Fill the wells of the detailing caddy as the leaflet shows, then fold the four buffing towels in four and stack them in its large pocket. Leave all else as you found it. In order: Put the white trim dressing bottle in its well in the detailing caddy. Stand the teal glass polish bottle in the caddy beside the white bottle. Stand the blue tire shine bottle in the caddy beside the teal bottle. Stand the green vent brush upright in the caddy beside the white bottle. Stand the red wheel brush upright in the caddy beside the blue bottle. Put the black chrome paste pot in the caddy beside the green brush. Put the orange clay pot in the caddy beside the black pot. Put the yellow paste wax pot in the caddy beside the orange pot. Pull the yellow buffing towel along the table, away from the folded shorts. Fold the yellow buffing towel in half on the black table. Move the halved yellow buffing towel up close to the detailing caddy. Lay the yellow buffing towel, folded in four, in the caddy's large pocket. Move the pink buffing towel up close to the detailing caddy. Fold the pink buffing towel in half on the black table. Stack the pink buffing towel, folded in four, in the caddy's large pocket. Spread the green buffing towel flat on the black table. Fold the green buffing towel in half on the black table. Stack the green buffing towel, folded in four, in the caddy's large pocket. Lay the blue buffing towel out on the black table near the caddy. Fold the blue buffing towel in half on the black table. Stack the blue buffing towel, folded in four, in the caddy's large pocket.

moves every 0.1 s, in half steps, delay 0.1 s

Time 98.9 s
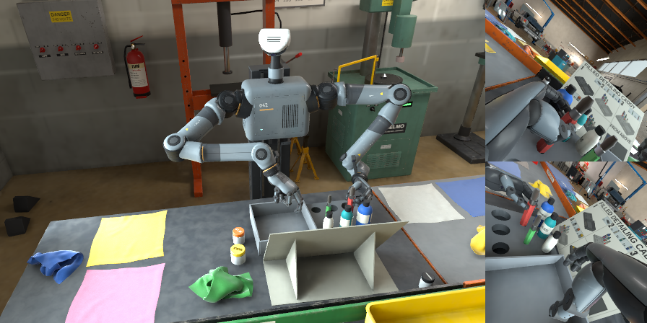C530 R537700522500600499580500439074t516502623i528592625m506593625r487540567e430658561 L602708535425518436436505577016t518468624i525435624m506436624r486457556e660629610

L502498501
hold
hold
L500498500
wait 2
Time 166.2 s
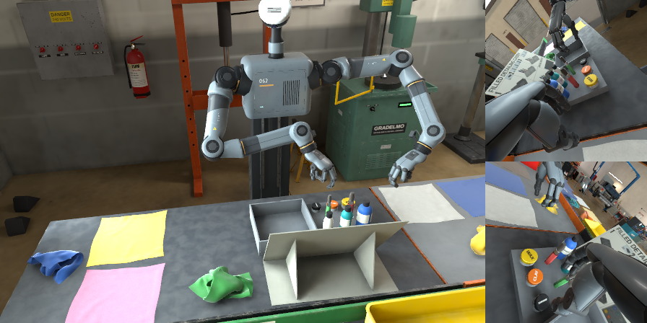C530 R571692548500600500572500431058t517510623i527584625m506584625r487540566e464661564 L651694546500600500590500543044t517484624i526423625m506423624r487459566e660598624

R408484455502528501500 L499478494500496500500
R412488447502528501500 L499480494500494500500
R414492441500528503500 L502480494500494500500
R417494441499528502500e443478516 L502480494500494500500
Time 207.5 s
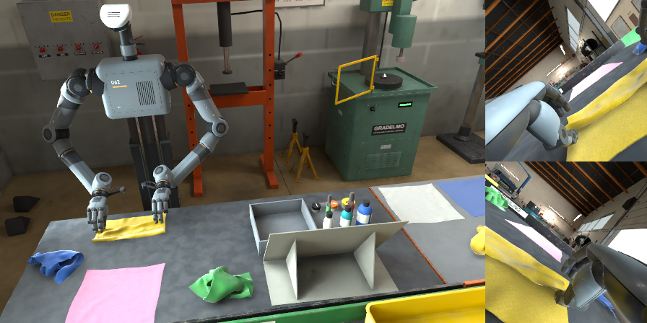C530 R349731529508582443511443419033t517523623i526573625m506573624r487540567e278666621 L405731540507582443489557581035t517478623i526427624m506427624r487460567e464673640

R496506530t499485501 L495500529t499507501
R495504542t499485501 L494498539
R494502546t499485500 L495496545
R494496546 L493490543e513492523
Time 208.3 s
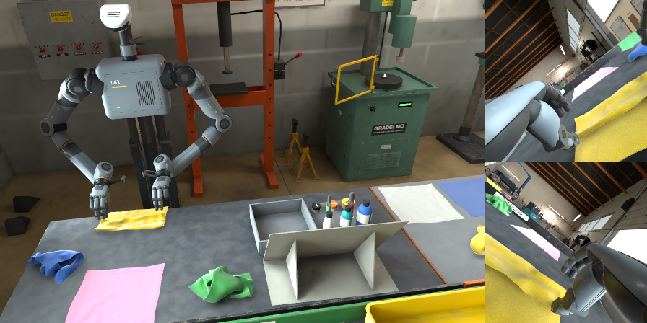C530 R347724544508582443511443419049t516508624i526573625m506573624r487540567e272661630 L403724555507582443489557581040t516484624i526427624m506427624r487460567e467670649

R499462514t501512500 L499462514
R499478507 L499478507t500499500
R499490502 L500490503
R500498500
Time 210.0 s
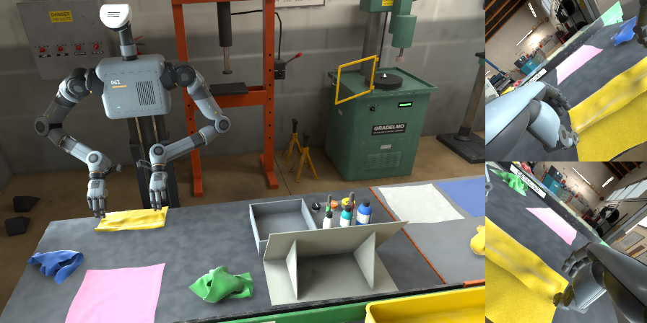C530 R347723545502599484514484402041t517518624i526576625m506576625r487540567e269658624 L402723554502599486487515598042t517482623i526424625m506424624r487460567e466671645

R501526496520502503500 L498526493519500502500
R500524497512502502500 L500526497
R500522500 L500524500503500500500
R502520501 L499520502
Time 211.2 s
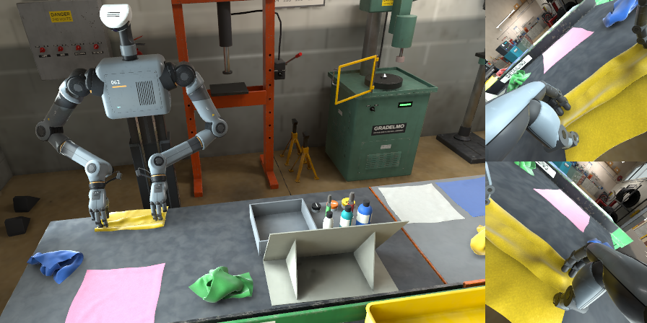C530 R347733545500600500513500401041t517518624i526576625m506576624r487540567e272661619 L401734553500600500487500599042t517482623i526424625m506424624r487460567e462673641

hold
R500500497t500506500i499494500m500495500 L500500497t500494500i500505500m500505500
R501500496 L501500496
R502500494t500506500i499494500m500495500 L501500493
R499500494t500505500i499494500m500495500 L501500493t500496500i500504500m500505500
R499500494t500505500i499494500m500495500 L501500496t500496500i500504500m500505500
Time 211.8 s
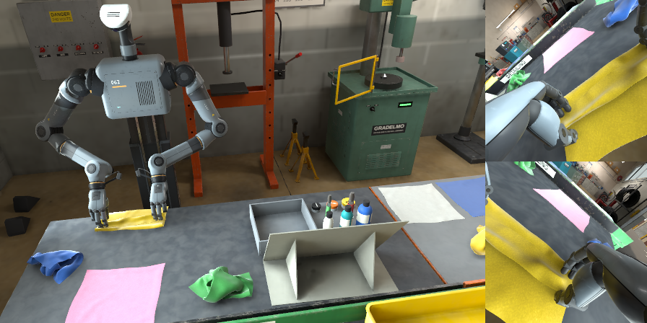C530 R348733544500600500513500401031t517523624i526570625m506571624r487540567e273661618 L401734552500600500487500599032t517477623i526428624m506428624r487460567e462673640

R501500496t500505500i499494500m500495500 L501500496i500504500
R502500494t500505499i499493499m500495500 L501500496t500496500i500504500m500505500
R501500493t500506499i499493499m500495500 L502500494t500496500i500504500m500505500
R499500494i499494500m500495500 L501500493t500496500i500504500
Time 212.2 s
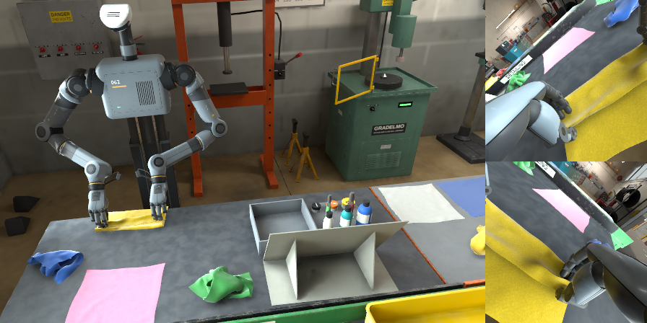C530 R348733543500600500513500401019t517528624i525563625m506565625r487540567e273662618 L402734551500600500487500599024t517473624i525433624m506434624r487460567e462673640

R501500496i500496500m500495500 L501500493t500496500i500504500m500505500
R502500494t500503500i500495500m500495500 L501498496t500496500i500505500m500505500
R502500494t500503500i499494500m500495500 L501498496t500496500i500505500m500505500
R501500496t500503500m500495500 L501500493t500496500i500505500m500505500
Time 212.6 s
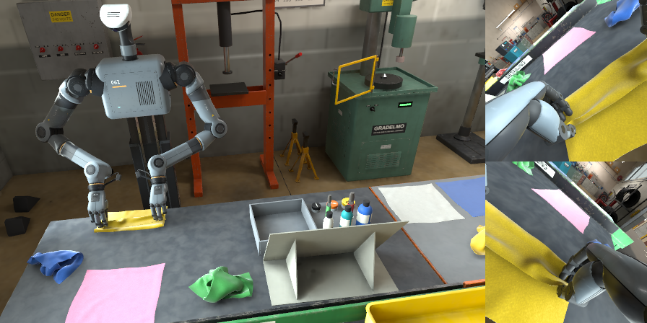C530 R348733541500600500513500401008t517533623i524557625m506559625r487540567e273662617 L402734550500600500487500599014t517469624i525438625m506440625r487460567e462673639

R499500494t500503500i499494500m500495500 L501500493t500496500i500505500m500505500
R499500494t500504500i499494499m500495500 L499500494t500496500i500505500m500505500
R499500494m500495500 L501500496t500495500i500505500m500505500
Rt500506500m500494500 Lt500495500i499505500m500505500
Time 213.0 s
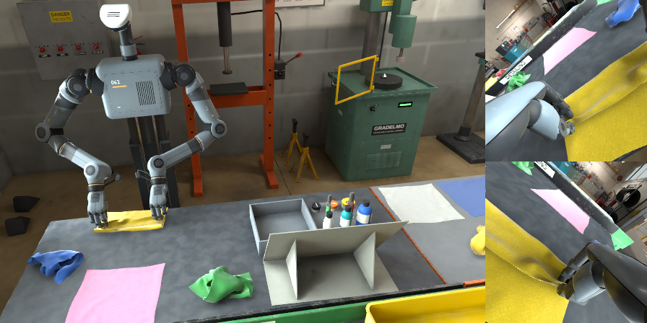C530 R348733540500600500513500401002t517534624i524551625m506554625r487540567e274662616 L402733549500600500487500599003t517464624i524444625m506446625r487460567e461673638

R501502498t500503499i500498499m500498499 Lt500494500i499506500m500506500
Rt501514496i499492497m500494496r500500499 Lt500493499i499507499
R500502500t503525491i499487495m500489494r500500497 Lt500491497i500505498m500505497
Rt504531487i499485493m500486492 Lt502479493i499511496m500510494r500500498
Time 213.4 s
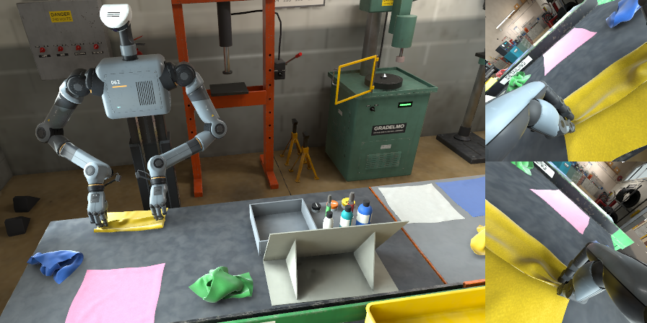C530 R348733540500600500513500401001t516533624i524549625m506552625r487540567e274662616 L402733548500600500487500599000t517464625i524447626m506449626r487460567e461673638

Rr500500497 Lt503470488i499515494m500514492r500500497
Rr500500497 Lt504467486i499515493m500515491
Rr500500497 Lm500515492r500500497
Rr500500497 Lr500500497
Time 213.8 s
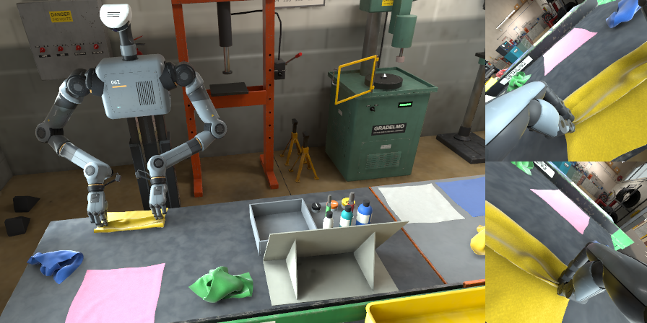C530 R348733540500600500513500401000t516534624i524549624m506551625r487540563e274662616 L402733548500600500487500599000t517464625i524450625m506450625r487460564e461673638

Rr500500497
Lr500500497
Rr500501497
R500498500 L500500500r500500497
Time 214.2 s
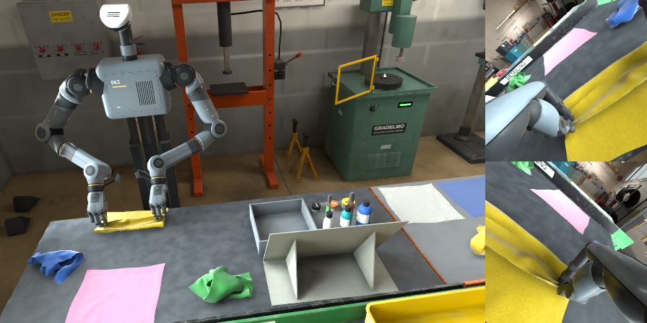C530 R348733540500600500513500401000t516534624i524549624m506551625r487540559e274662616 L402733548500600500487500599000t517464625i524450625m506451625r487460561e461673638

R501492498 L501494498
R501482496r500501499e492492488 L501484496r500499498e508496493
R501470493 L502472494e509496489
R502466488r500501499 L502466488e506496489
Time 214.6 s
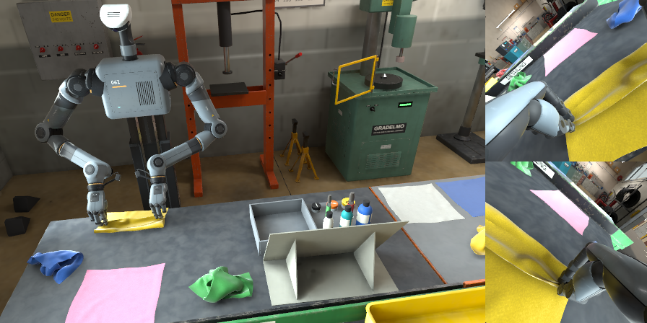C530 R348731540500600500513500401000t516534624i524548624m506551625r487541557e273661615 L402731548500600500487500599000t517464625i524450625m506452625r487460558e462673637

R504462483 L502462484r500499499e503496487
R504464475r500501500 L502464476e501496480
R505470465 L503470467r500499499
R505476458 L507476457
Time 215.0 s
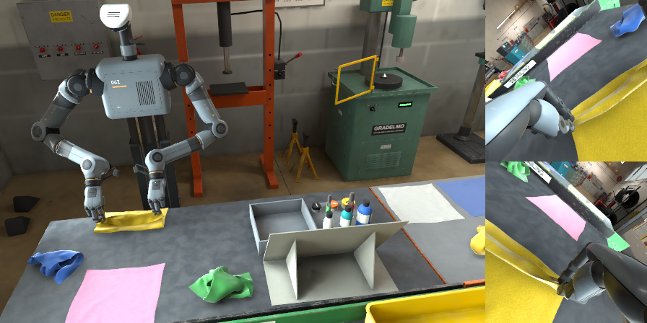C530 R349723536500600500513500401000t516534624i524548624m506551625r486543556e272660611 L402724544500600500487500599000t517464625i524450625m506452625r487458557e463672634

R507480452 L507480452r500499500
R508484448 L507486449
R507490447 L508490448
R506498448 L507498449
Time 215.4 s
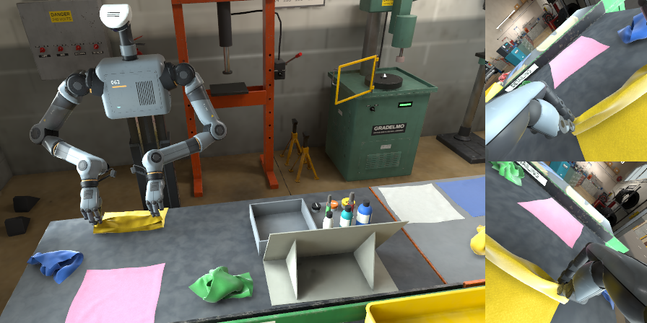C530 R350719526500600500513500401000t516534624i524548624m506551625r486543557e274660604 L404719534500600500487500599000t517464625i524450625m506452625r486457557e461672626

R507504449 L507504449
R509512453 L507512452e493492464
R507520457500500500500 L507520457
R506526461 L506526461
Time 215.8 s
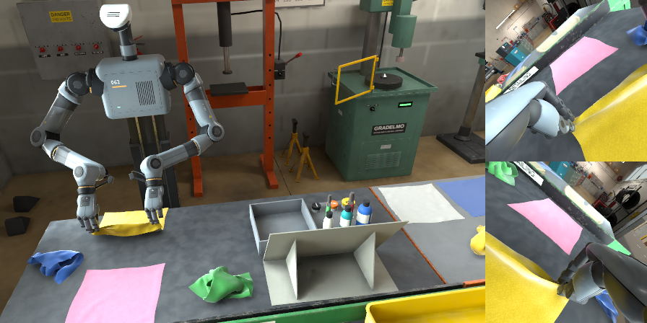C530 R351720515500600500513500401000t516534624i524548624m506551625r486543557e279661597 L405720523500600500487500599000t517464625i524450625m506452625r486457557e459670618

R505526465 L506526464
R505526468 L505526468
R505526471 L505526471
R504524475 L503524474
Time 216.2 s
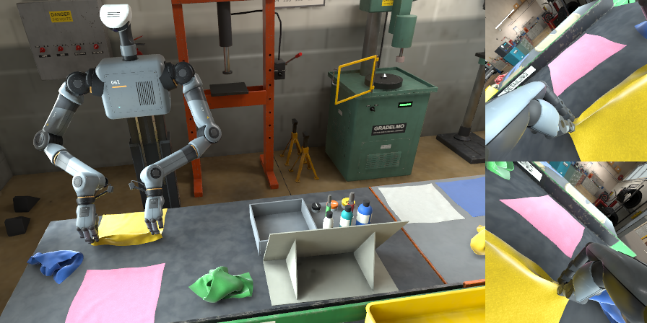C530 R353726506500600500514500401000t516534624i524548624m506551625r486543557e284663592 L407726515500600500487500599000t517463625i524450625m506452625r486457557e456669613

R503522477e515500484 L503524477
R501518483 L502520484
R500512490 L500512490
R501506496 L501506496
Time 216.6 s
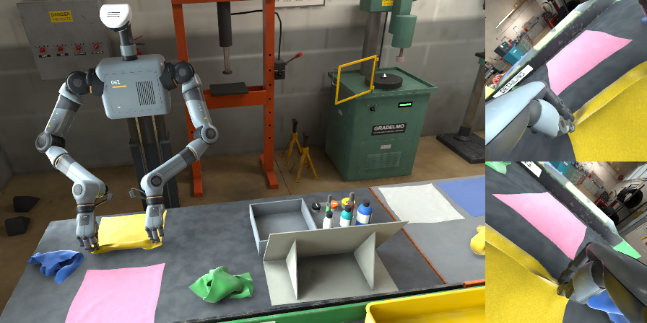C530 R353731501500600500514500401000t516534624i524548624m506551625r486543557e288663589 L407731510500600500487500599000t517463625i524450625m506452625r486457557e453669609

hold
hold
R500500500
R500502500 L501502498
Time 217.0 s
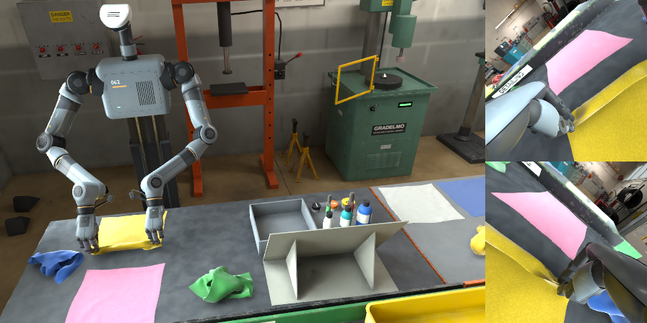C530 R354732501500600500514500401000t516534624i524548624m506551625r486543557e289663588 L407732509500600500487500599000t517463625i524450625m506452625r486457557e453669609

R500506497 L501506498
R501510496 L500508497
R501510496 L501512496
R500508497 L501510496
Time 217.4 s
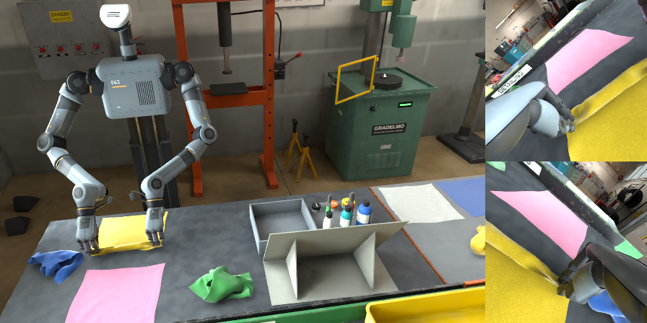C530 R354733500500600500514500401000t516534624i524548624m506551625r486543557e290664588 L407733509500600500487500599000t517463625i524450625m506453625r486457557e452669609

R498508499 L501508498
L501508498
hold
hold
hold
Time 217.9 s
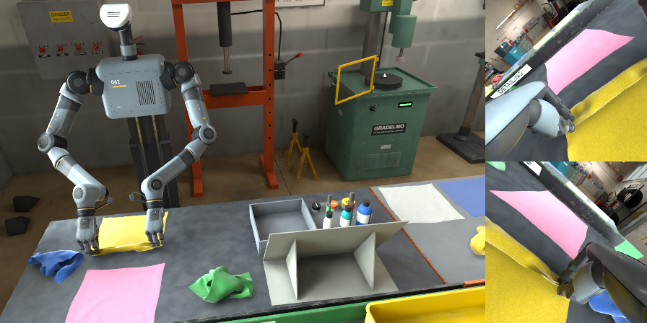C530 R354734500500600500514500401000t516534624i524548624m506551625r486543557e290664588 L407734508500600500487500599000t517464625i524450625m506453624r486457557e451669608

R500506497t503527490i499490496m500491495 L502508497t503472489i499510496m500507495
R501506493t502508497i501510502m500507499r500498504 L502508494t501493496i501493501m500490500r500502504
R500506490t501485500i503527502m500523501r500499505 L501508493t500517499i503473502m500471502r500503507
R500506490t501476499i503533500m500527500r500497508 L502508491t500527499i503471501m500468501r500501506
R501504493t500472500i503532497m500524500r500498507 L502504491t500530500i503470497m500474500r500500506
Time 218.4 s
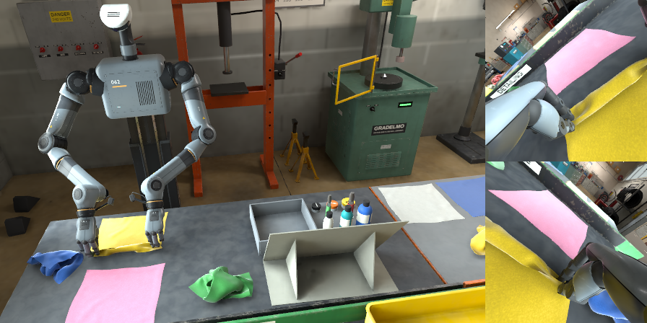C530 R354734499500600500514500401004t517535623i524555626m506558624r487542560e291664587 L408734507500600500487500599003t517463623i524444627m506444624r487459560e451668607

R499506494t500485499i502525495m500514499r500499505 L502506494t500516499i502477495m500486499r500500504
R501502493t500495500i502515496m500507500 L502504494i502484495
R501502493i500504499m500505500 L501500493i501495499
R501502493i500495502 L501500493t500499500i500503502
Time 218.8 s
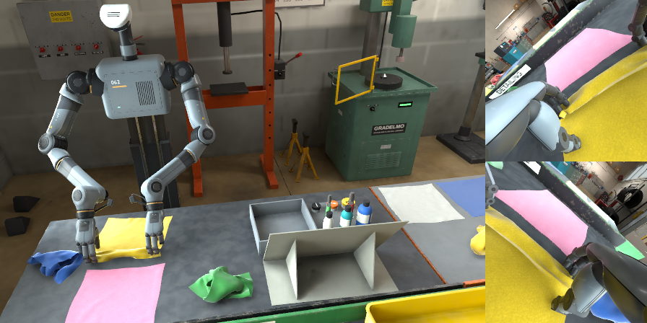C530 R354734497500600500514500401059t517510623i527589622m506581624r487540566e292664586 L408735506500600500487500599058t517490623i527412622m506418624r487460566e450668606

R499502494t500501500i499493503m500503500 L501500493i499506503
R501502493 L501500493i499506502
R501502493t500504500i500497501m500499500 L501502493
R501502493t500509500i500496501m500495500r500500498 L501502493m500499500
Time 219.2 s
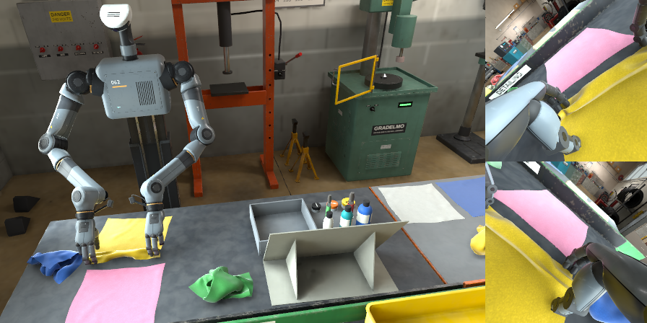C530 R354734496500600500514500401058t517509624i527584624m506585624r487540567e292663585 L408734504500600500487500599057t517489623i527416625m506417624r487460566e450668605

R501502493t501515499i500494500m500493499r500500497 L501502493
R501502493i500494500m500493500 L501502493
R501502493t501508499i500495499m500495500r500500497 L501502493
R501502493i500496500m500496501r500500497 L502502494
